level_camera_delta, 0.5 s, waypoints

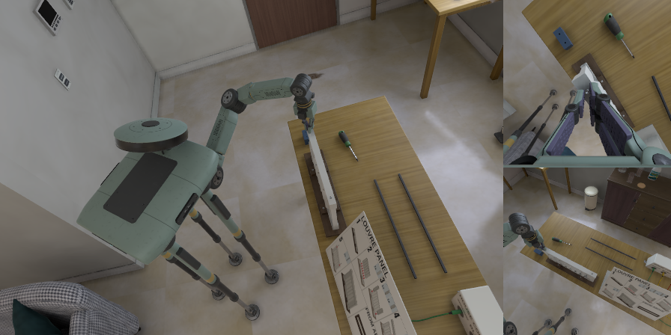R -31 1102 976, 0 100 0, 89 0 -45, 7. Base. Camera 2170, -21 79 58, 97 26 0

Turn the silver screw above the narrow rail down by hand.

R496502506500633500493 B500500500
